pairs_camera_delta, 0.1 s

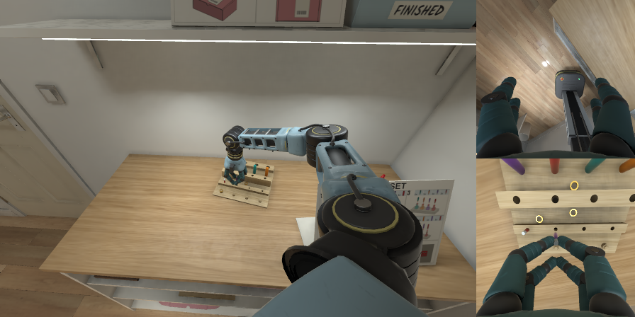R -12 90 797, 0 75 66, 96 19 -21, 1, tips 19 -8 131, 19 9 131, -19 7 130, -19 -4 130. L -476 166 253, 0 75 66, 70 -47 54, 112, tips 19 66 131, 19 -66 131, -19 -66 131, -19 66 131. Base. Head -46 41. Camera 679, 0 -75 -66

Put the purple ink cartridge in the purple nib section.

R: position x=+0 y=-18 z=-16 rotation rx=-0.2 ry=+0.1 rz=-0.1 grip=-1 thumb thumb_x=+0 thumb_y=+13 thumb_z=-6 index index_x=+0 index_y=-21 index_z=-11 middle middle_x=+0 middle_y=-19 middle_z=-10 ring ring_x=+0 ring_y=+18 ring_z=-11 | L: position x=+0 y=+0 z=+0 rotation rx=+0.0 ry=-0.1 rz=+0.1 | base forward=+0 left=+0 turn_left=+0.0 | head pan=+0.1 tilt=+0.0
